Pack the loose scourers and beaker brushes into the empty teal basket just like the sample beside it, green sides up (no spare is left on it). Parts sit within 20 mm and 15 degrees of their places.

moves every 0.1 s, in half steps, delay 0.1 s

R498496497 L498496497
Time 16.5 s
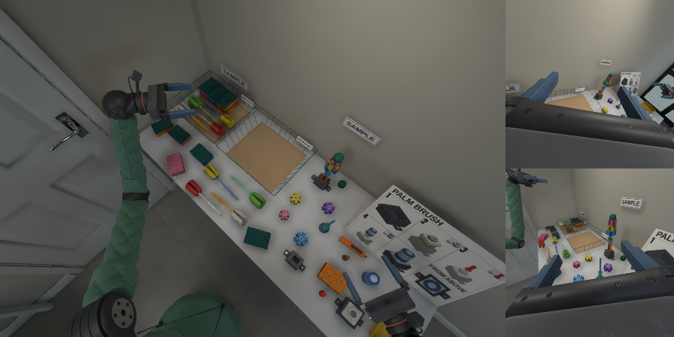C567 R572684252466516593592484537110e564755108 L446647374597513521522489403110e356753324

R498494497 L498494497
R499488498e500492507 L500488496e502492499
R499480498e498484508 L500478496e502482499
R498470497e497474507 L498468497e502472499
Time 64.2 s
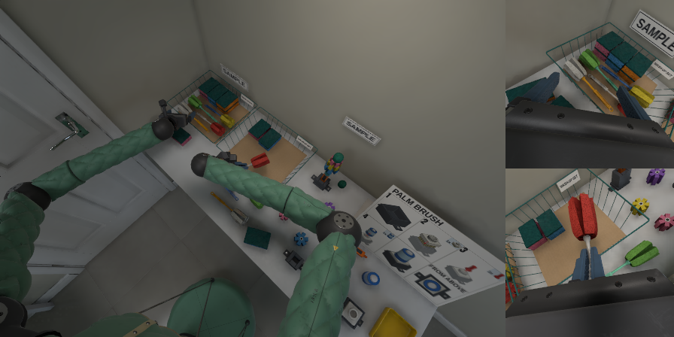C567 R485730351568569525534500406006e552666270 L407726422509557582599500489106e301687301

R531498512500538500500e470454535
R531502509498538501500e469458533
R530502507500538500500e466460532
R530502510501540502500e463462532
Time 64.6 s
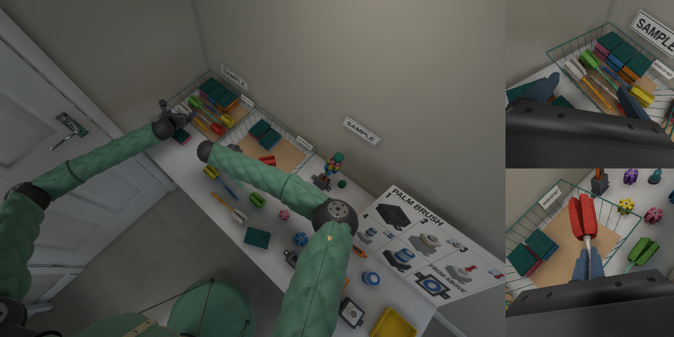C567 R492731354573568505506500400006e547656276 L407726422509557582599500489106e301687301

R529506508501540502500e461468528
R529510508500540500500e459472525
R526512508500538500500e454476528
R520516506501538502500e451480527
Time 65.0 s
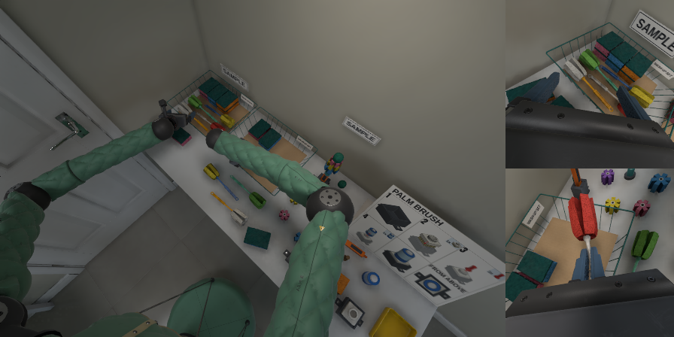C567 R498733356572568483477500403006e542648281 L407726422509557582599500489106e301687301

R518518506501538502500e449488524
R515524502501538502500e445496524
R512528500500538500500e439506523
R510530501500538500500e445528513
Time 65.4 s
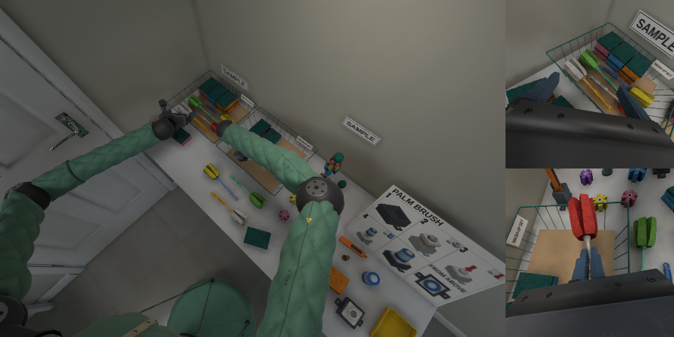C567 R503738358562568461447500415006e532643286 L407726422509557582599500489106e301688301

R510536501501534502500e449552508
R509554499501520502500e447562504
R507566500
R503558498
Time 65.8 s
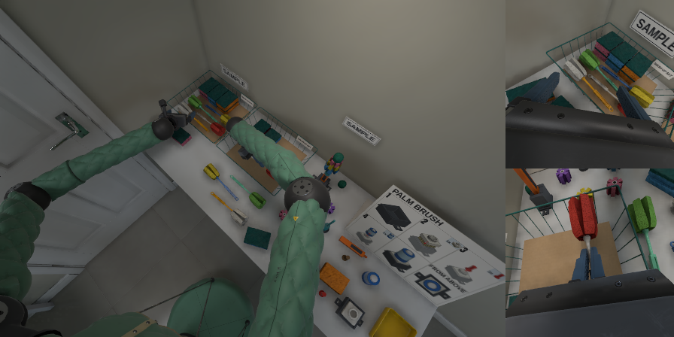C567 R504746359553568450432500427006e528649286 L407726422509557582599500489106e301687301

R502540496502500499515
R501520497502500499511
hold
hold
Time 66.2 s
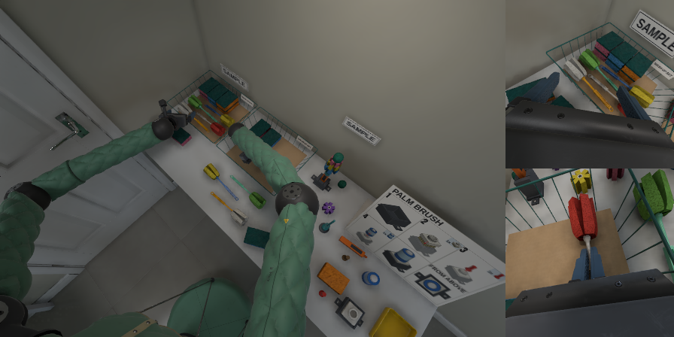C567 R504757359553568450431500427007e523656286 L407726422509557582599500489106e300687301

hold
hold
hold
hold
R503466493 L485496479500512500503
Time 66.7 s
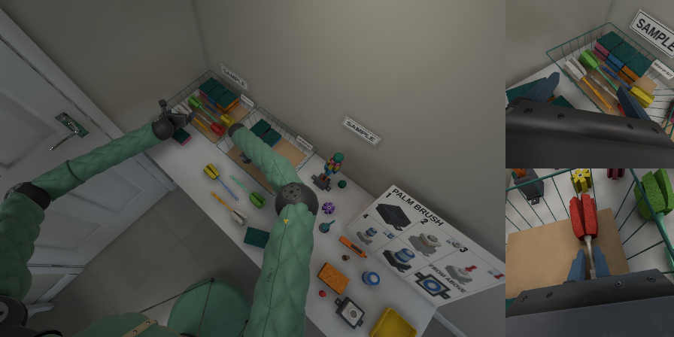C567 R505757359553568450431500427017e523656286 L407726422509557582599500489106e301687301

R504432488 L467496461502524499500
R513410476499500498500e538450500 L454498451503532501500e425450466
R521412457497498499540e549442496 L453506446503534501500
R535432434497498499540e557432493 L455516450502534499500
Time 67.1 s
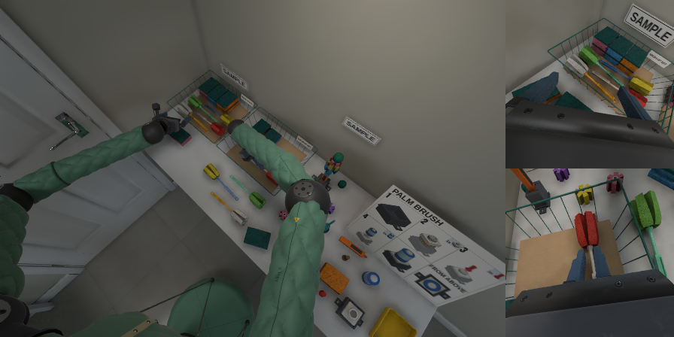C567 R506746357554568450432500427017e531648285 L402726416521557580597500475109e289680296

R546458414496500498540e567446480 L460530454502534499500
R551482403496500498540e569468472 L468544459502534499500
R552494401496500498531e570482465 L474550465502534499500
R552496401496500498500 L477550470502532499500
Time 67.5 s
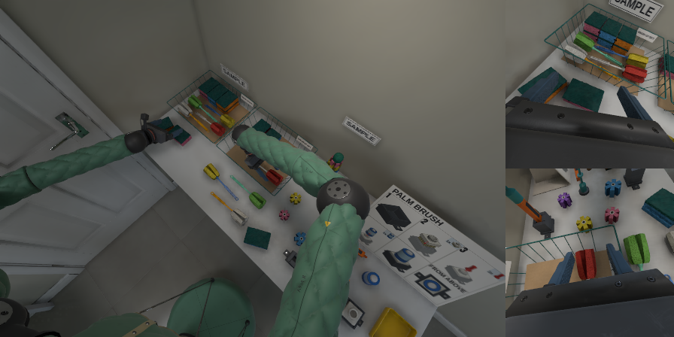C567 R514736341555567450433500426067e549634280 L393733406540555573588500452109e276668289

R551498399496500498500 L481546472502528499500
R552496398496498498500 L487526482500516500500
R552496401496498498500e554490462 L497506490500506500500
R554498399495500496500 L500498496
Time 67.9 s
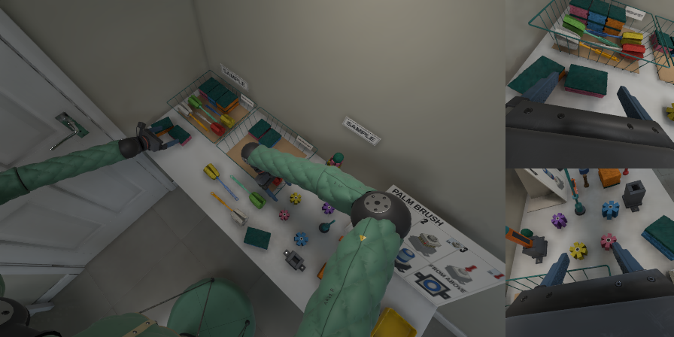C567 R525735321557565450434500425080e566630270 L389742401553554565577500437109e272662288

R550498402
R552498401498500497500
R552498401498498497500e549490454
R550498402496498498500e546490453
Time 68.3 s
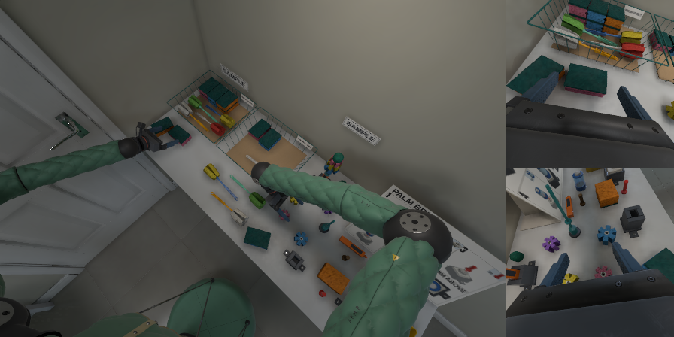C567 R536735300559562449434500424080e580627259 L389742401554554565577500436109e272662288

R548496403496498498500e544492452
R550498402496500498500e543492451
R552496401498500497500e544494445
R550498402498498497500e541498445
